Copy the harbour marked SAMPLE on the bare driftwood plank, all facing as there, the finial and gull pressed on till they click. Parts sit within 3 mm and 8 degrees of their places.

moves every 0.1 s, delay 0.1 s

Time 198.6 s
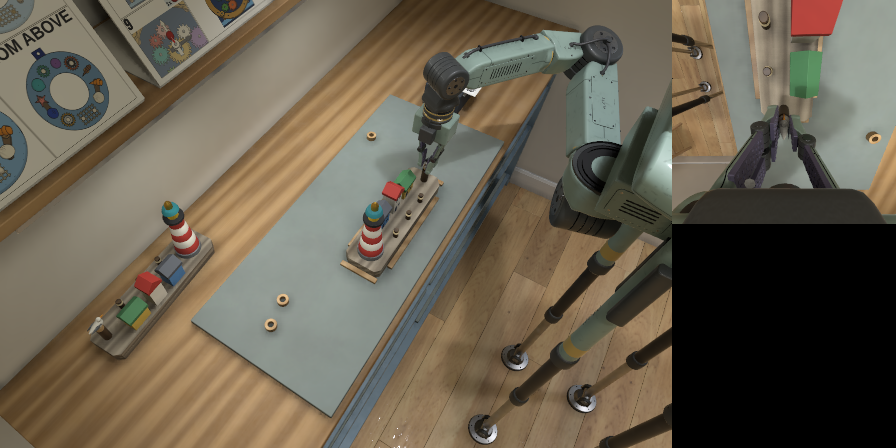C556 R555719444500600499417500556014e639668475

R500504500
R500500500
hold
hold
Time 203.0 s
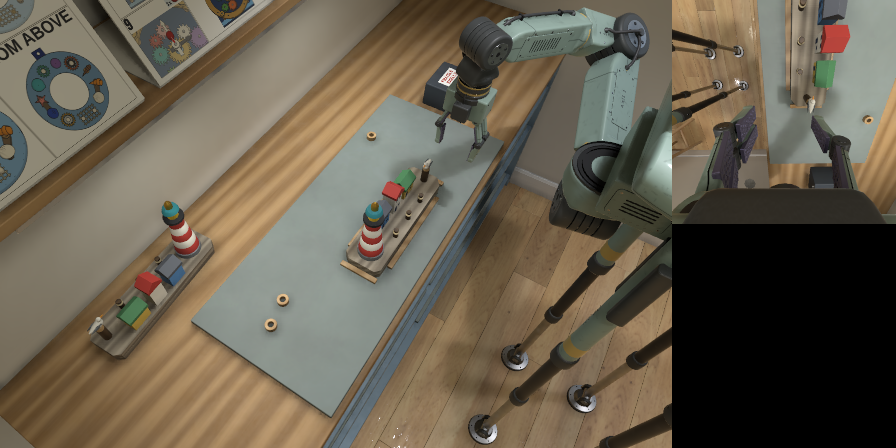C556 R566694434500600500417500556070e646657469

hold
hold
hold
hold
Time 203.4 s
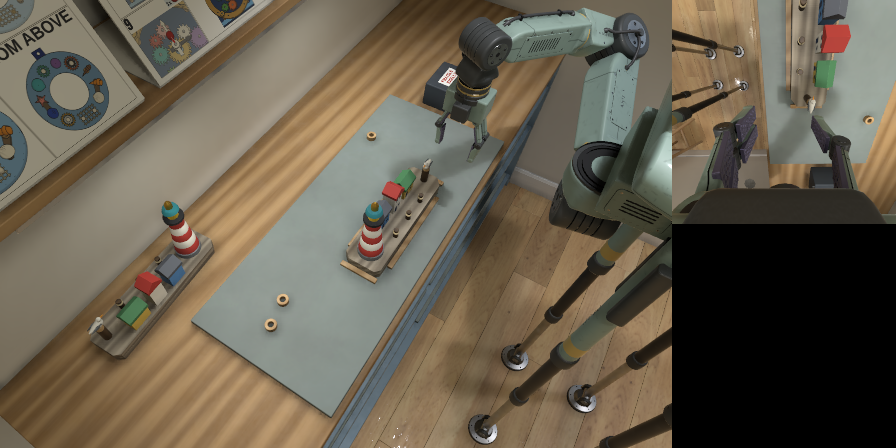C556 R566694434500600500417500556070e646657469

hold
hold
hold
hold
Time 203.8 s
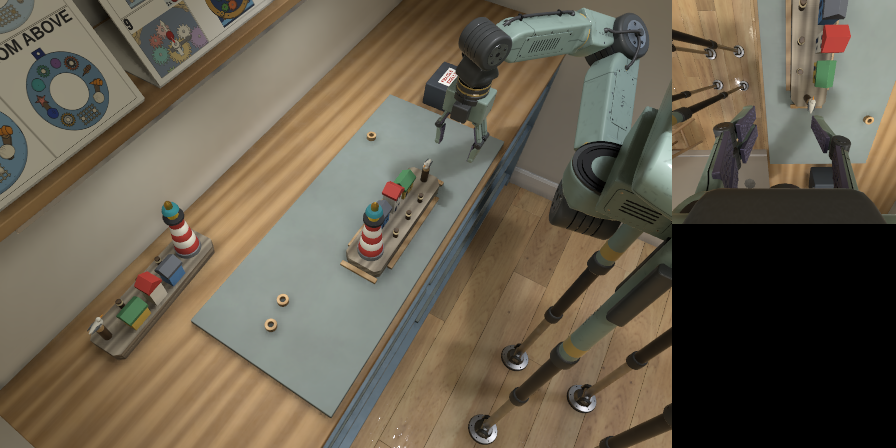C556 R566694434500600500417500556070e646657469

done
